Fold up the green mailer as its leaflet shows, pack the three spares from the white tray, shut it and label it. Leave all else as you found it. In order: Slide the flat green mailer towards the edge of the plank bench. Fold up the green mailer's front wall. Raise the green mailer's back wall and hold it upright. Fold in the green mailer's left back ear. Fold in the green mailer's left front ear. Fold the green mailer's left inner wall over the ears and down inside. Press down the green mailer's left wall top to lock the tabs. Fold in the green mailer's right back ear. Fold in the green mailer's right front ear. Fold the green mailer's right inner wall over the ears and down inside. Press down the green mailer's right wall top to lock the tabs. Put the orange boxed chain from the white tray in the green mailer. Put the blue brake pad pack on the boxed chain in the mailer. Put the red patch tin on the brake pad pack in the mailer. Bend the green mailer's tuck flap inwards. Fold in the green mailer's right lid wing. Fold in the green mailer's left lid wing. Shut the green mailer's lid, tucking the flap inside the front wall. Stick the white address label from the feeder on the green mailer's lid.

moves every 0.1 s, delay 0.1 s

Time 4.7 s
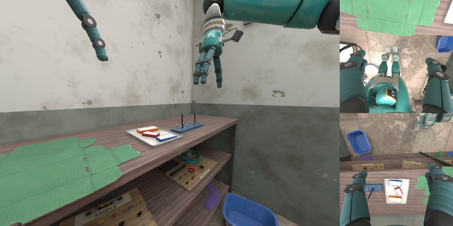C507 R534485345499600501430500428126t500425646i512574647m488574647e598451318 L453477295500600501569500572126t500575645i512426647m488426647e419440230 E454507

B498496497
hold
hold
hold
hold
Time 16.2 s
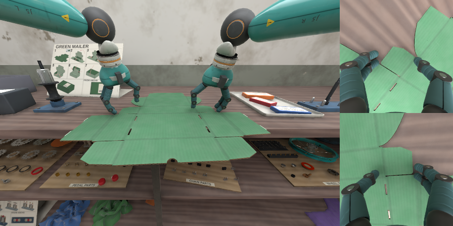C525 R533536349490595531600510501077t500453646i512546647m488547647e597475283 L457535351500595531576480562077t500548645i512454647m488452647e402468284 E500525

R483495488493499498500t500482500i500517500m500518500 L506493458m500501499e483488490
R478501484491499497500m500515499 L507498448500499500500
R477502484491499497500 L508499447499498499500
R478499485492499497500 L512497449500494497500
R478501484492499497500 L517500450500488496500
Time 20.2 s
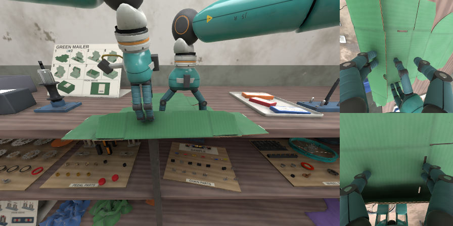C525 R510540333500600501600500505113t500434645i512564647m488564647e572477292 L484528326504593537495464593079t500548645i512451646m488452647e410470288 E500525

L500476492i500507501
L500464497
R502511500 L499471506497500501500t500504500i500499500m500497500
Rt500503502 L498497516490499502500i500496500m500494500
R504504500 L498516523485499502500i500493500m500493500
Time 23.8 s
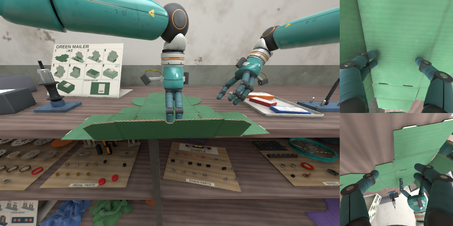C525 R551529348442579480505480402078t500452645i512547647m488547647e591479286 L502539326500600496495504600084t500551645i512450647m488450647e436477293 E500525

R498506502497501502500 L495502498510501501500t500503500
R498505501497501502500 L497501498511500501500
R499505501498501502500 L498501498512500501500t500501500
R499506502498501502500 L498502497513500501500
R499506503497501502500 L498502497513500501500t500499500
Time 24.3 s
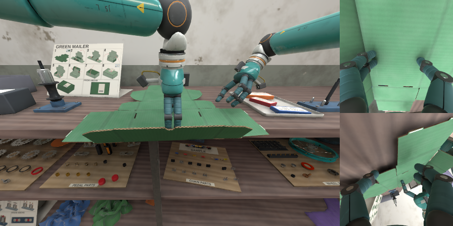C525 R550532349438576478504475403078t500452645i512547647m488547647e586481287 L501539325500599517495483598088t500554646i512449647m488449646e431475293 E500525

R498506502e473498508 L498503498512500501500
R499504501499500501500e484499504 Lt500498500
R498501500e497500501 L498504501503500501500t500498500
R487502500 Lt500498500
R475500500 Lt500497500
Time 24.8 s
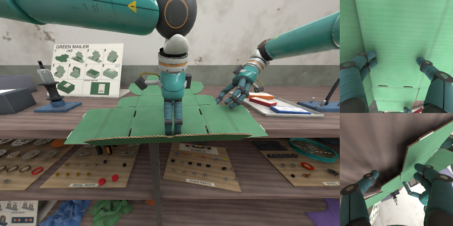C525 R550534349436573476505473404078t500452645i512547647m488547647e578481290 L501538324499596529495471595088t500554645i512449646m488449646e429475293 E500525

R470499499500501503500
R471497499499502506500
R471497498499502508500
R470499498500502508500 Lt500498500i500502500
R471502498500502507500
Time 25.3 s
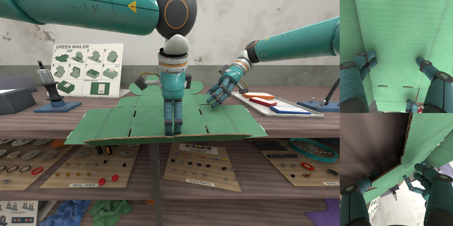C525 R533532348430568477505473404078t500452645i512547647m488547647e581484288 L501538324499596530495470595087t500553645i512448646m488448646e429475293 E500525

R472503498500502505500 L498505501500500500500t500497501
R482503499500501503500 L498507503494500500500m500502501
R494501499501500501500 L498508504487500500500
R499499495506500501500t500501500 L498509504484500500500
R500497489512500502500 L498510504484500500500t500497500
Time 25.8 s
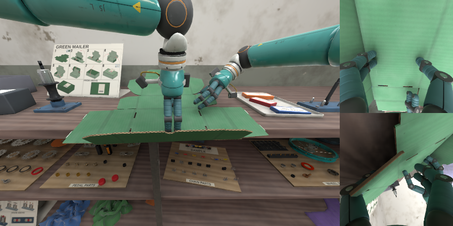C525 R523533347425563480504474404079t500451645i512547647m488547647e582488287 L501539325500598518495482598086t500552646i512450646m488448647e429475293 E500525

R499495485516500502500t500503501 L498510503484500500500i500499500
R498495484519500502500 L498511503483501500500
R496497484520501501500 L498510501487501500500m500503500
R494498485519503500500t500504500 L499509499493500500500
R492499486518505500500 Lt500499501m500500499
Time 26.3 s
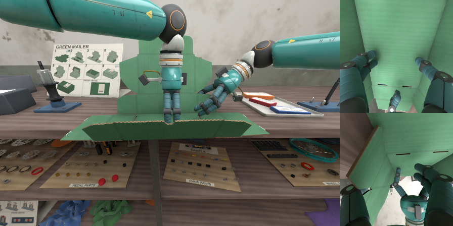C525 R523533340424565502501504400080t500450646i512547647m488547647e603492275 L501540327500600496495504600084t500551645i512449646m488450647e435477293 E500525

R490500488517507500500t500505500 Lt500500501m500499500
R490501492512508499500
R490503497506508499500t500505500 Lm500499500
R492508500503505499500 Lt500501502
R495513501t500505500
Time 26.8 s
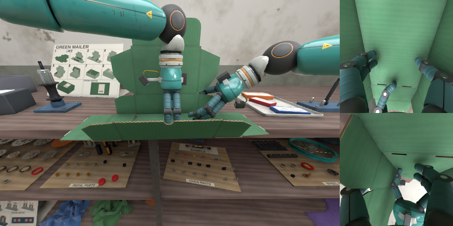C525 R520534337426562527485523404078t500451645i512547647m488547647e613493267 L501540327500600496495504600084t500550645i512449646m488449647e435477293 E500525

R498512501
R499512500500499498500 Lt500501501
Lt500501501
hold
L498510500t500499500i500502500m500502500
Rt500503501 L488500499t500490500i500510500m500510500
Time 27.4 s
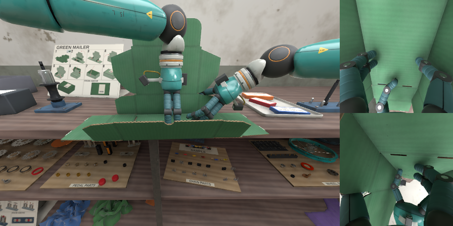C525 R519535338426561526485523404077t500452645i512546646m488547647e613494267 L501540327500600497495503600085t500552646i512449646m488449647e435477293 E500525

Ri500502501 L474485498t500488500i500512500m500512500
L461478498i500512500m500512500
L454482498t500494500i500510500m500510500
L451492497t500497500i500505500m500505500
Ri500501502 L450497499t500496500i500504500m500504500
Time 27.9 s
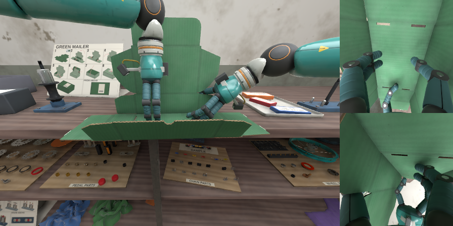C525 R519535338426562526485523404078t500452646i512547646m488547647e613493267 L486533325500600494496506600060t500540646i512463646m488463647e421473291 E500525

L451500500500500497500t500495500
L452501500503500493500t500498500
L458501500506500489500t500494498i500505499m500506499
Rt500502500 L467501501507499486500t500498500i500501500m500501500
Ri500501501 L475501502508499485500t500499500
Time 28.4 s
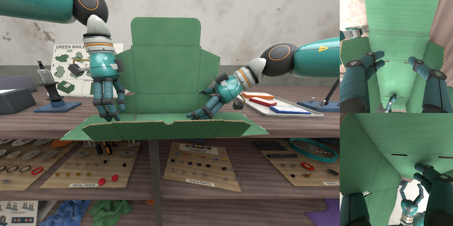C525 R519535338426562526485523404077t500453646i512547647m488547647e613494267 L460532324510599498496502600051t500535646i512467646m488467647e395473280 E500525

L480501503509500484500
L482501503509500484500
L483502503508499483500
L484502503508499483500e477501470
L484502504508499484500
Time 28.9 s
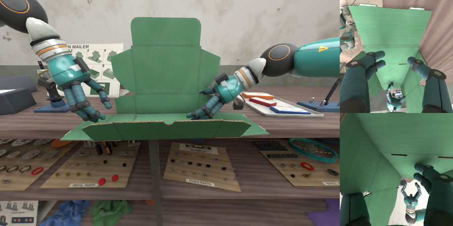C525 R519535338426562526485523404077t500452646i512547647m488547647e613494267 L450532326536592513494489599049t500534646i512467646m488468647e377475262 E500525

L488502514506500489500
L495504526503500495500
Rt500502500 L501505533
Ri500502501 L505504533
L516503523
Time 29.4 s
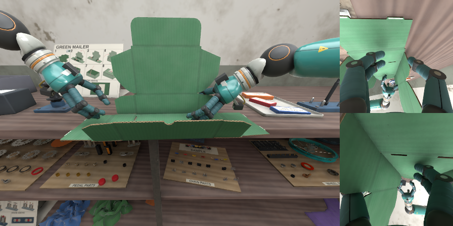C525 R519535338426562526485523404078t500452646i512547647m488547647e613494267 L445533336554581522490480598049t500534646i512467646m488468647e375479259 E500525

L530501508
L531501485
L522501463
L526501461
L542501474
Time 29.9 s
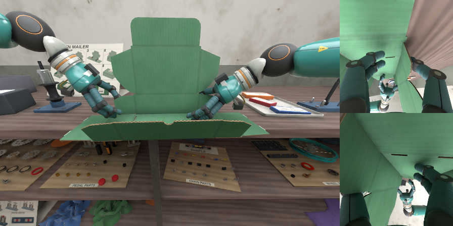C525 R519535338426562526485523404078t500452646i512547647m488547647e613494267 L457534333553582522490480597050t500535646i512467646m488468647e378480263 E500525

L552501493504499500500
L551502507510497500500
L538502514512497500500
Ri500502501 L520502516510497500500
Rt500502500 L498501503503499500500
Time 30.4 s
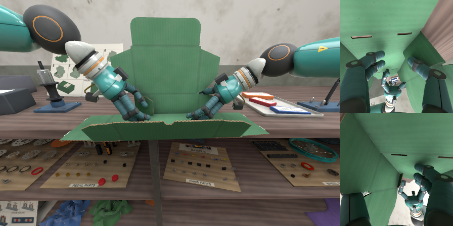C525 R519535338426562526485523404078t500452646i512547646m488547647e613494267 L481534330552579533487469594049t500533645i512467646m488467647e387484271 E500525

L480500482494502500500t500501500e483489487
L471499470489503500500e475483480
L470499468488504499500e476484478
L479500478491503499500
L491500491
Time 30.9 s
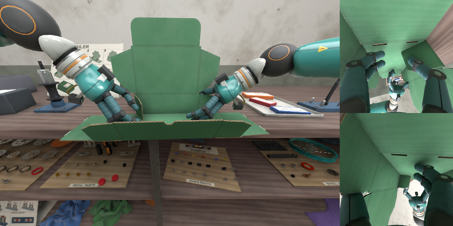C525 R519535338426562526485523404078t500452645i512547646m488547647e613494267 L472534321553581525489477597049t500534645i512467646m488467647e379480265 E500525

Ri500503501
hold
hold
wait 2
L499501502
hold
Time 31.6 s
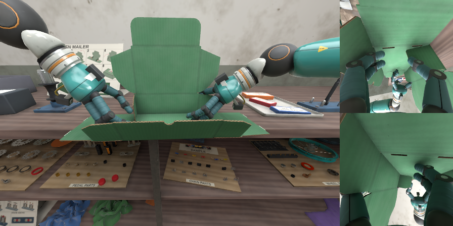C525 R519535338426562526485523404078t500452645i512547646m488547647e613494267 L470534318554582522490480598049t500534645i512467646m488467647e377478263 E500525

L500501502
hold
hold
hold
L482500499496501498500
L464499497493503496500
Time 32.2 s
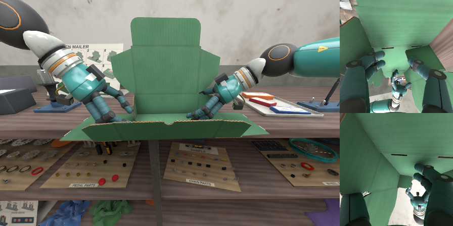C525 R519535338426562526485523404078t500452645i512547646m488547647e613494267 L469534318554581521491481598049t500534645i512467646m488467647e377479263 E500525

L456498496492503495500
L457497496492503494500
L458497497491503494500
L462499493492503495500
L478508476495502497500
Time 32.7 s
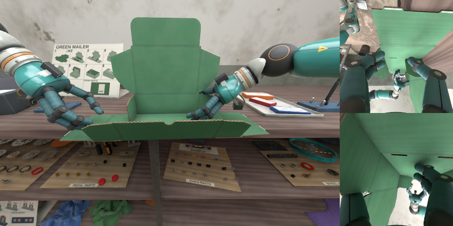C525 R519535338426562526485523404078t500452645i512547646m488547647e613494267 L446532316563578505495497600049t500534645i512467646m488467647e369475252 E500525

L498517462
L522512475
L537503500
Ri500504501 L527500528
L509499545
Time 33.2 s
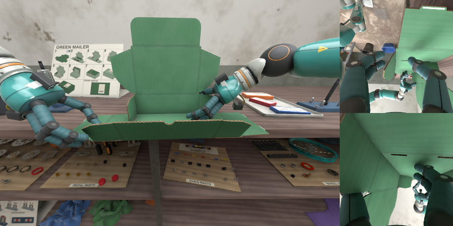C525 R519535338426562526485523404078t500452645i512547646m488547647e613494267 L453536307564577502496500600049t500534645i512467646m488467647e367476248 E500525

L510495547
L523491539
L538491523e524502529
L547493507m500503499e521500524
L546497494e516501518
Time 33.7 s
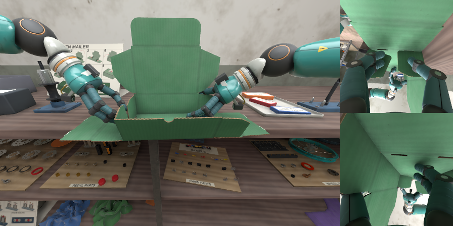C525 R519535338426562526485523404078t500452645i512547646m488547647e613494267 L466533325564577502496500600050t500534645i512467646m488466647e380482265 E500525

Ri500504502 L537501489e511502511
L504500500
L471498512
Ri500504501 L452501512m500500501
L448503504500500499500m500499501
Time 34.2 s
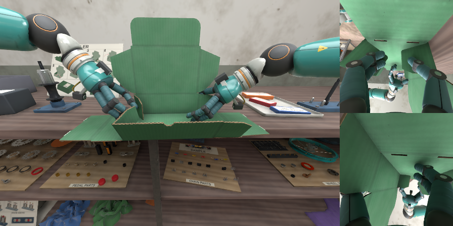C525 R519535338426562525486522404078t500452645i512547647m488547647e612494267 L469532326564577503496500600049t500534645i512467646m488468646e383482269 E500525

L448505494
L449505485
L452505477
Ri500505500 L459505472
L476503481
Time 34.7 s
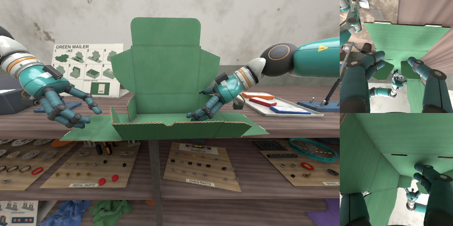C525 R519535338426562525486522404078t500452645i512547647m488547647e613494267 L441534318564577503496500600050t500534645i512467646m488467647e371478253 E500525

hold
L500501501
hold
L498501498500500500500t500504500i500496500m500496500
L491504486503499498500t500513500i500487500m500487500
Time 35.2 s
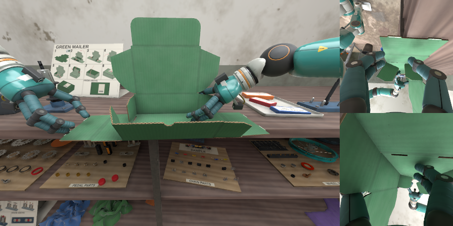C525 R519535338426562526485523404078t500452645i512547646m488547647e613494267 L437534315564576503496500600050t500534645i512467646m488467647e367476248 E500525

L483507474507497497500t500517500i500482500m500482500
L479508467508497496500i500486500
Ri500504501 L479508466508497495500
Rt500501501 L480508467507497495500
L481512470507498496500
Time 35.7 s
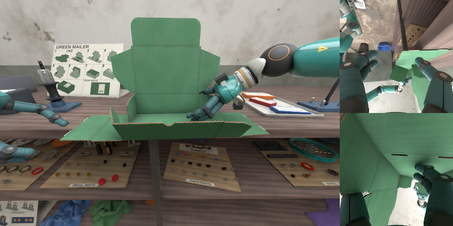C525 R519535338426562526485523404078t500452645i512547646m488547647e613494267 L429537302568572514491489599084t500551645i512450647m488450647e361467231 E500525

L487528482
L498542496501500499500
Rt500503500i500504501 L521531509e501532514
L537508515
L528480511496501502500
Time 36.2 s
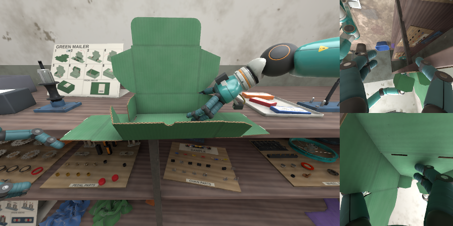C525 R519535338426562526485523404078t500451646i512547646m488547647e613493267 L430551296571567520489483598085t500552645i512450647m488449647e360471226 E500525

L511462504492501504500
L509455502489500506500
Rt500502500 L518458501489497507500t500501500
L525469502495492509500
L530482502502489510500
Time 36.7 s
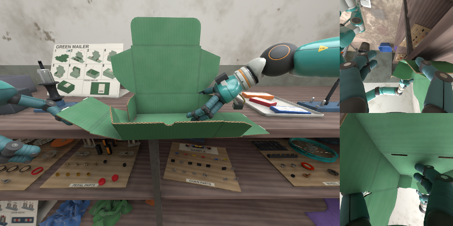C525 R519535338426562526485523404078t500452646i512547646m488547647e613493267 L440531297563577511487496599085t500552645i512450647m488449647e362463233 E500525

L531490502506489510500
L532494504507489510500
L535498510505488511500
L537500517503487513500
L534500520503487513500
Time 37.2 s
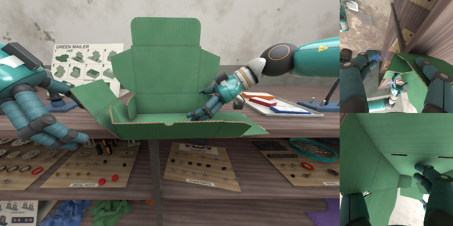C525 R519535338426562526485523404078t500452646i512547646m488547647e613493267 L458527301542585531468482593086t500553645i512450647m488449647e366466245 E500525

L529498520504487512500
L520493519508491511500
Rt500502499 L513488519512496509500t500499500
L507488517515499506500m500501500e514499514
L503491513516502504500m500502500
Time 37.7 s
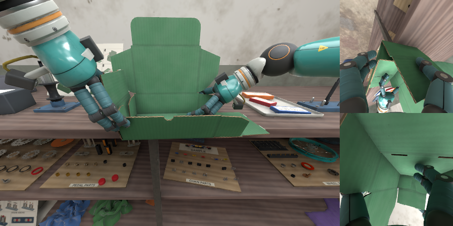C525 R519535338426562526485523404078t500452645i512547646m488547647e613493267 L469523311520585549459462583087t500552645i512450647m488447647e383476270 E500525

Rt500502500 L501495508510502502500
L500500503503501501500m500503500
Lm500504500
Rt500502501
L501500502500501501500m500505500
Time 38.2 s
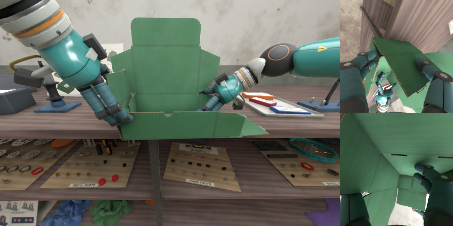C525 R519535338426562526486522404077t500452645i512547646m488547647e613494267 L470521313518579559462450578086t500552645i512450647m488447646e385476271 E500525

Ri500504502 L507500504501510504500
L514501507501520507500
L518504508498523507500m500504500
L519506508493521507500t500501500
Ri500505501 L520510509487514506500
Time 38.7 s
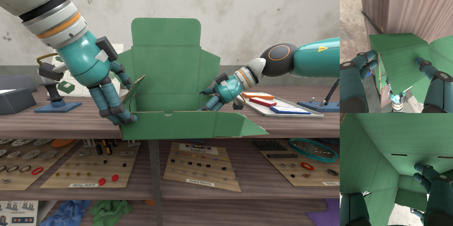C525 R519535338426562526485522404078t500452645i512546647m488547647e613494267 L476522316525582551489450586086t500552645i512448646m488450646e386474273 E500525

Rt500503500 L518513507483508506500m500502501
Ri500505500 L510510497482510510500e524491518
L500505487483515514500t500499501i500504501
Ri500505500 L494504486489520514500i500502500m500499500
L490506491496523512500t500496501m500498500
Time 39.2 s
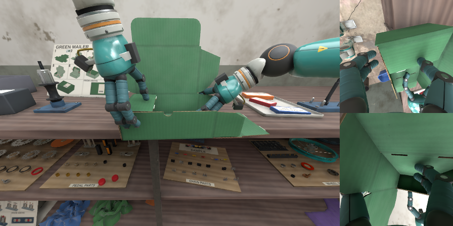C525 R519535338426562526485522404077t500452645i512547647m488547647e613494267 L480525313517596521518476595089t500556645i512449647m488452647e397470281 E500525

L488509495500525510500t500493501i500499500
L488511499503526508500t500490501i500499500m500498500
L488511502504527507500t500489501
L489508505505527507500t500491500i500504500m500504500
L491508508505522508500t500494500
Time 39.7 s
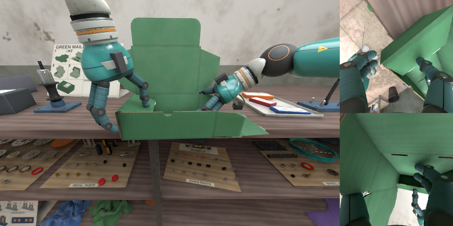C525 R519535338426562526485523404078t500452645i512547646m488547647e613494267 L474529313510597521564478574086t500552646i512449647m488449647e397468281 E500525

L493508511505518508500i500504500
Rt500502501 L495507513505516508500t500499500i500501500m500501500
L495507514506517508500t500497500i500503500m500502500
L495510518506521510500m500502500e506497504
L494512522507525513500t500494500i500505500m500504500
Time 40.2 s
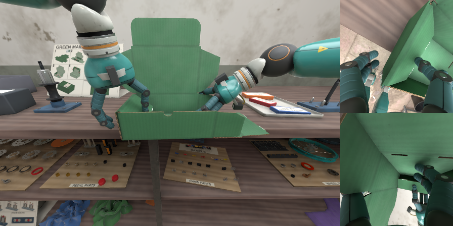C525 R519535338426561526485523404078t500452646i512547646m488547647e613494267 L471532319504596528588483543078t500549645i512454647m488454647e397468281 E500525

L497511524507528514500t500494500i500504500m500504500
Ri500504501 L499510521506527513500t500494500i500504500m500504500
L500506513504516508500t500495500i500504500m500504500
Rt500502500 L500501505502505502500t500494500i500505500m500505500
Lt500494500i500505500m500505500
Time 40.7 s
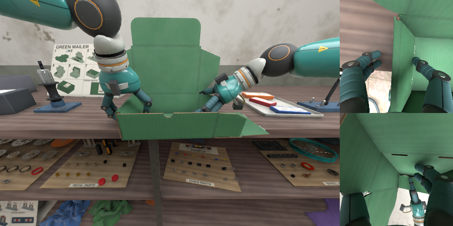C525 R519535338426561526485523404078t500452646i512547646m488547647e613494267 L470536328498593537600500504067t500543645i512460647m488459647e401467284 E500525

L499501501500500500500t500494499i500504499m500505499
Lt500493499i500504499m500505499
Lt500493500i500504500
Rt500502499 Lt500493500i500504500m500504500
Lt500493500i500504500
